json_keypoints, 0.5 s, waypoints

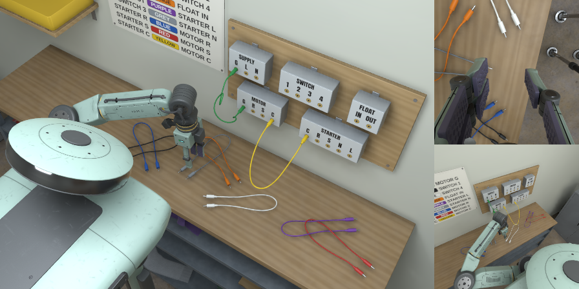R 527 9 213, 2 -6 -100, -99 -13 -1, 43. Base. Camera -202 -593 1410, 52 37 -77, 56 -83 -1
{"arm": {"points": [525.4, 16.1, 333.0, 558.5, 12.8, 213.5, 496.3, 4.5, 213.0]}, "base": [0.0, 0.0, 0.000]}

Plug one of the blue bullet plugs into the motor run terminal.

{"arm": {"points": [543.4, 145.8, 272.7, 566.2, 122.5, 153.1, 509.8, 150.0, 153.4]}, "base": [-0.5, -0.1, 0.000]}
